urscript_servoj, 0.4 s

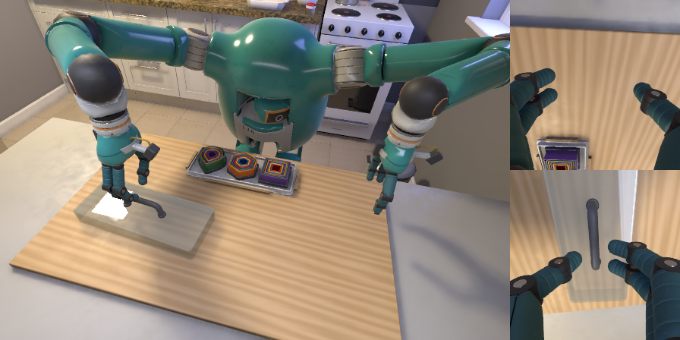R joints 128 64 -86 85 109 -93 55, 562 -183 988, 0 0 -100, 100 -10 0, 27, tips 0 -22 146, 12 21 147, -12 21 147. L joints 143 100 -107 121 -70 87 46, 412 321 960, -1 0 -100, 100 -2 -1, 81, tips 0 50 146, 12 -49 147, -12 -48 147. Torso joints 386. Base. Camera 906 135 1424, -72 -14 -68, -23 97 4
servoj([2.2408, 1.1100, -1.4932, 1.4894, 1.8978, -1.6193, 0.9617]) # right
rq_move(201) # right
set_thumb([0.000, -0.022, 0.146]) # right
set_index([0.012, 0.021, 0.147]) # right
set_middle([-0.012, 0.021, 0.147]) # right
servoj([2.5016, 1.7422, -1.8674, 2.1200, -1.2246, 1.5100, 0.7993]) # left
rq_move(90) # left
set_thumb([0.000, 0.050, 0.146]) # left
set_index([0.012, -0.049, 0.147]) # left
set_middle([-0.012, -0.048, 0.147]) # left
set_torso([0.386])
set_base([0.000, 0.000, 0.0000])

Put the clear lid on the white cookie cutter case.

servoj([2.1850, 1.1086, -1.4993, 1.5240, 1.8629, -1.5637, 0.9785]) # right
rq_move(223) # right
set_thumb([0.000, -0.016, 0.144]) # right
set_index([0.012, 0.016, 0.146]) # right
set_middle([-0.012, 0.016, 0.146]) # right
rq_move(89) # left
set_index([0.012, -0.048, 0.147]) # left
set_base([0.000, 0.000, 0.0001])
